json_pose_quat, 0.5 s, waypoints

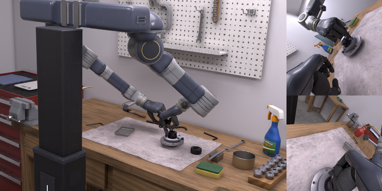R 451 -85 67, 0 0 -100, -38 93 0, 0, tips 21 44 80, 18 45 124, 6 43 74, -10 40 66, -22 39 60. L 571 21 57, 30 -42 -86, 9 91 -41, 8, tips 17 -31 106, 18 -64 107, 7 -44 74, -10 -40 66, -21 -39 59. Base. Camera -932 -956 677, 78 57 -26, 60 -80 4
{"right": {"position": [0.451, -0.085, 0.067], "rotation": [0.000, 0.192, -0.981, 0.002], "gripper": 0.000, "thumb": [0.021, 0.044, 0.080], "index": [0.018, 0.045, 0.124], "middle": [0.006, 0.043, 0.074], "ring": [-0.010, 0.040, 0.066], "little": [-0.022, 0.039, 0.060]}, "left": {"position": [0.571, 0.021, 0.057], "rotation": [0.161, 0.011, 0.964, -0.214], "gripper": 0.008, "thumb": [0.017, -0.031, 0.106], "index": [0.018, -0.064, 0.107], "middle": [0.007, -0.044, 0.074], "ring": [-0.010, -0.040, 0.066], "little": [-0.021, -0.039, 0.059]}, "base": [0.000, 0.000, 0.000]}

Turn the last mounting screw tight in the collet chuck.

{"right": {"position": [0.447, -0.088, 0.059], "rotation": [0.005, -0.354, -0.935, 0.003], "index": [0.016, 0.052, 0.126], "middle": [0.006, 0.043, 0.075]}, "left": {"position": [0.571, 0.020, 0.057], "rotation": [0.160, 0.011, 0.964, -0.213]}}
